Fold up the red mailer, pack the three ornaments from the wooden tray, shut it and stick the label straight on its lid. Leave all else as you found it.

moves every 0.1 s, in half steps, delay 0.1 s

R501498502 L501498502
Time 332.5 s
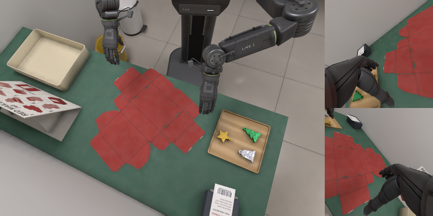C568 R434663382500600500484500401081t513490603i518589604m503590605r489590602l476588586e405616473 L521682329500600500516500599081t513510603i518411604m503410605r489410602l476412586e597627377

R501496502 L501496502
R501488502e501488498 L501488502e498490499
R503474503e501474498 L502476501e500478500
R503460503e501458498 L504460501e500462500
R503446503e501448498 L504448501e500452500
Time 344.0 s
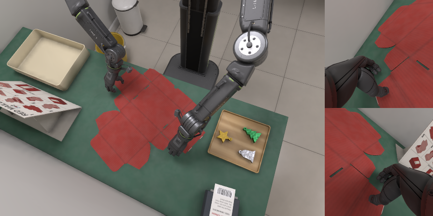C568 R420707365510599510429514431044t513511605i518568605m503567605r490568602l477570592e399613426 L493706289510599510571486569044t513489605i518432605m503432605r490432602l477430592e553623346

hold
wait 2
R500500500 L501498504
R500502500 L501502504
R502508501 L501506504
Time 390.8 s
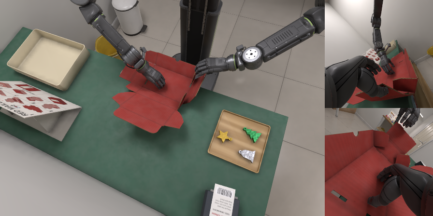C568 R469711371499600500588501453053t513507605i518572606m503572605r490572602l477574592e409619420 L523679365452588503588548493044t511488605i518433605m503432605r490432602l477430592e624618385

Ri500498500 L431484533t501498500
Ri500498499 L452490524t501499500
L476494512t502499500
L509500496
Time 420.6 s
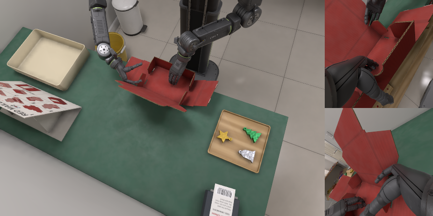C568 R452692367596526492482537409081t517477598i518555605m504610600r488605596l473596580e411642460 L496709379510599510569486571081t514507603i518411604m503410605r490410602l477413586e575664424

R537516539463532504500m498497500
R531512529466536501500m498497500
R530510519470538496500m498498500
R525510515471540494500m500499501
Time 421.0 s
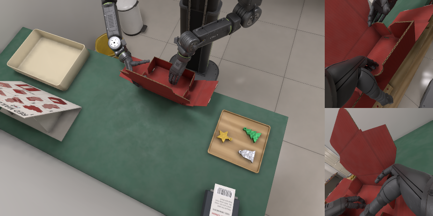C568 R458694373593525472467517407081t517477598i518554605m502607600r488605596l473596580e420649474 L496709379510599509569486571081t513506603i518411604m503410605r490410602l477413586e575664424

R521510512475534493500m501502501
R516508509481528495500m503501502r500499501 Lm501502501
R511506505m504501501r501499502
R506506502m504502501r501498503
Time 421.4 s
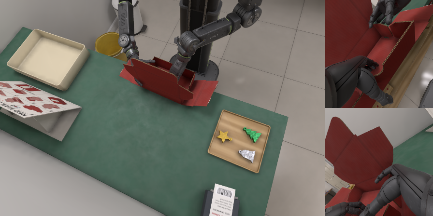C568 R461694375586517452451505413081t517477598i518554605m503608601r488606595l473596580e438657483 L496709379510599510569486571081t513506603i518411604m503410605r490410602l477413586e575664424

R504512499496504499500m503501500r501497503
R504518499496502501500m501500499r500495503
R505524497495500503500m498502497r498498500 Lm501503502
R505528497495500503500m497499499r496503497 Lt501500501m501503503
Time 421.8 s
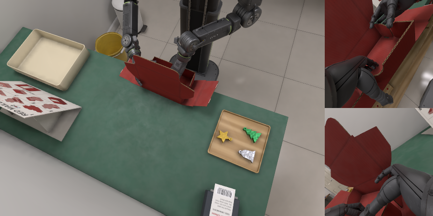C568 R461696375584516448447502415081t517477598i518554605m506609601r490606596l473596580e444659484 L496710379510599510569486571081t513506603i518411604m503410604r490410602l477413586e575664424

R505528497495498503500r494504495
R504528499495500503500r495502496
R504522499m499498501r499498500 Lt500500499
R504516499498500501500m499497502r503497503l500500499 Lt499503499m500504502
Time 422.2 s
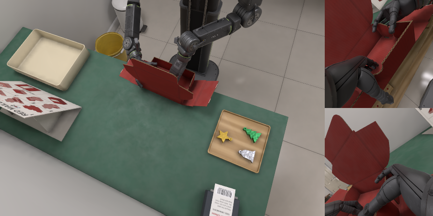C568 R462699374584516448447499415081t521478598i518554605m504609600r484609592l473596580e447660481 L496709379510599510569486571081t514506604i518411604m504410605r490410602l477413586e575664424

Ri499500500m500498501l499501498 Lt499504499
R502512499t493498499i498501500l498503497 Lt499504500
Ri497502500r501499501l497505495
Ri496503500m500500501r502498502l497505495
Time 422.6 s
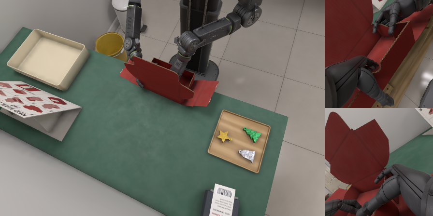C568 R462700375583516447447497415081t524479599i518553605m503607601r487606595l473596580e448661481 L496709379510599509569486571081t513510603i518411604m503409605r490410602l477413586e575664424

Lm500505502
hold
L502506501505502497500t500495501i500505501m500508500r500506500l500505502e503502488
Ri502501500m500499499l502496504 L502488499502504501500t500489501i500511501m500513500r500511500l500509504e515500483
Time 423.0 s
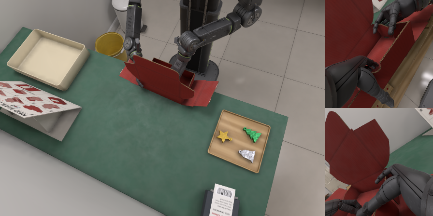C568 R462700375583517447447497415081t523479599i517554605m503608601r487607595l470600576e449661481 L496709379510599509569486571081t513511603i518411604m503409605r490410602l477413586e575664424

Ri503502500m500499498r501496501 L505464495496510505500t500488501i500512501r500512500l500511505e524496480
Ri503503501 L507438491493516510500t500488500i500512500m500512500r500512500l500505502e536492477
Ri501504501m500501499 L511422489490526514500t500495500i500505500r500505500l500502501e549488466
Ri498505501m500501501r500497501 L518412486487534515500t500496500i500504500m500505500r500504500e566480444
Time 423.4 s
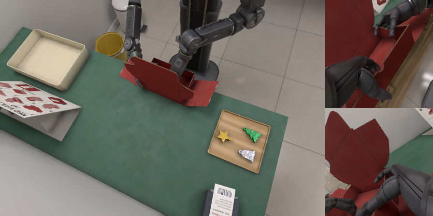C568 R462700374583517447447497415081t524478598i520554605m503607600r488605595l472596580e448661481 L497705379508599507572489568062t513498605i518424605m503422605r490423602l477425592e578664422

Ri495503500r499498502l501499501 L523408484489542518500t500495500m500501500e574474427
L527410478489546516500t500487499i500506500m500503500
R502510501i498497499r499501501 L531420469492550514500t500497500i500502500m500501500
Ri498496499 L535432458495550511500t500503500i500499500m500502500
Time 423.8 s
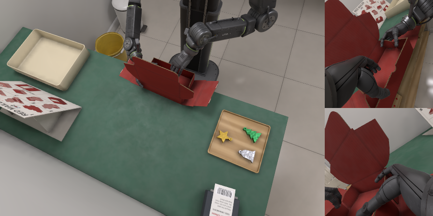C568 R462700374583517447447497415081t524478598i518556606m503608600r488605595l473596580e448661481 L500691376500600500585500553051t513491604i518429605m503426605r490427602l477426592e589660412

Ri499496499r501500501l500500499 L539442449498552508500
Ri498498499r501498501l500502498 L541450443501552504500
Ri498502500r502496502l499504496 L544452440501552504500
Ri498506501l498505495 L549456437500550506500
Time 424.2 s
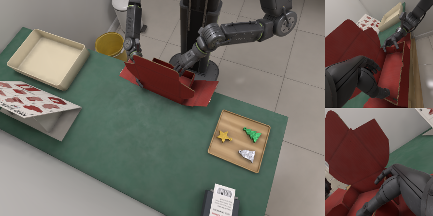C568 R462700374583517447447497415081t524478598i518550604m503608601r488607595l473595580e448661481 L505682369495600498596505527052t513493604i518428605m503428605r490427602l477426592e599652397

L564464433501546511500
L586478424501540517500
L604488417502532521500e581404483
L617494410502528523500e569416499
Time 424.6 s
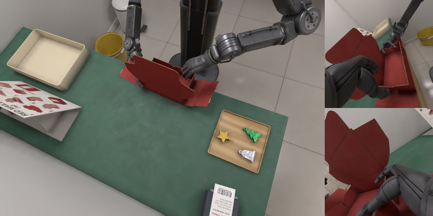C568 R462700374583517447447497415081t524478598i517553605m503608601r488605596l472598578e448661481 L515676360491600500600509501053t513493604i518428605m503428605r490427602l477426592e610639385

L621498409502526523500e550438506
L619500409501526525500
L608522418503520528500
L591560434503514532500
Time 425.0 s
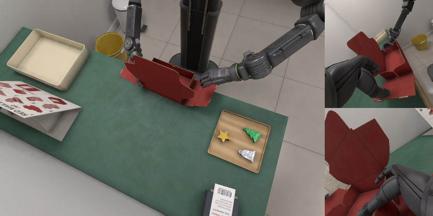C568 R462700374583517447447497415081t523478598i517553605m503608601r488605596l471599577e449661481 L533676346479598504597521485053t513493604i518428605m503428605r490427602l477426592e619627385

L577596449505506535500
L566620458506502537500
L544624469506502531500e433564487
L512614480503506519500e432544467
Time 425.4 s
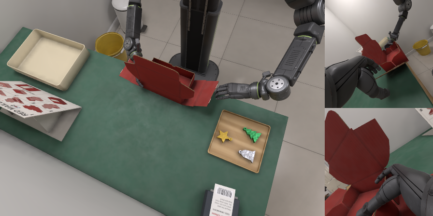C568 R462700374583517447447497415081t523478598i517553605m503608601r488605596l471599577e448661481 L546687336462592508590539481053t513493604i518428605m503428605r490427602l477426592e615635388

L477588494502512509500e442522455
L448552508501518504500e455510454
L435516517501522504500e467502462
L436486522503524505500e480492467
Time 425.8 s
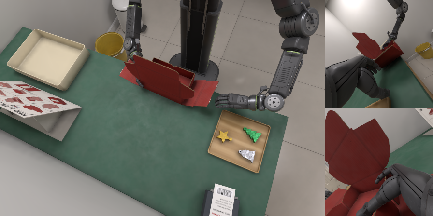C568 R462700374583517447447497415081t523478598i517553605m503608601r488605596l471599577e449661481 L546702334453587512584549477053t513493604i518428605m503428605r490427602l477426592e605641382

L442464521503524505500e489488472
L449450519503524505500e497482472
L451444518503520505500e505476474
L448446521501514502500e510476480
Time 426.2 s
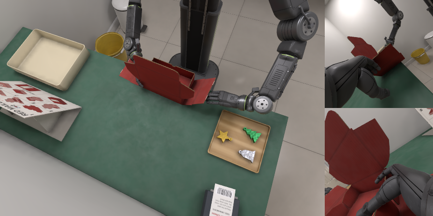C568 R462700374583517447447497415081t523478598i517553605m503608601r488605596l471600576e449661481 L536698338453586519579551467053t513493604i518428605m503428605r490427602l477426592e602639377

L445452526500508500500e511480489
L442454529499504498500
L439460531497502495500
L435468534498500493500m500499501
